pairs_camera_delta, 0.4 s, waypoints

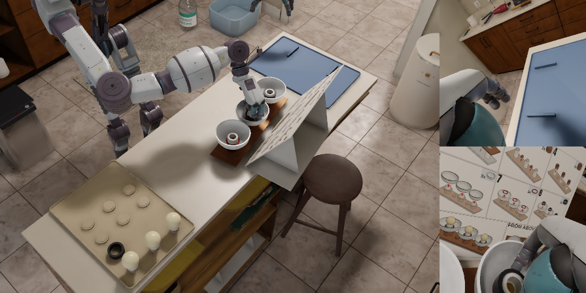R 126 -128 1621, 1 61 79, 41 72 -56, 29, tips 19 23 153, 23 91 154, 9 55 79. L 225 -596 1866, 0 63 78, -99 -11 9, 119, tips 22 22 148, 30 -138 149, 6 -138 150. Camera 1267, 0 -63 -78

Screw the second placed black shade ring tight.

R: position x=+0 y=-1 z=+0 rotation rx=-1.2 ry=+8.8 rz=+12.2 grip=+2 thumb thumb_x=+1 thumb_y=-1 thumb_z=+0 index index_x=+0 index_y=+3 index_z=+0 middle middle_x=+0 middle_y=-1 middle_z=+0 | L: position x=+0 y=+0 z=+0 rotation rx=+0.0 ry=+0.0 rz=+0.0 thumb thumb_x=-1 thumb_y=+1 thumb_z=+1
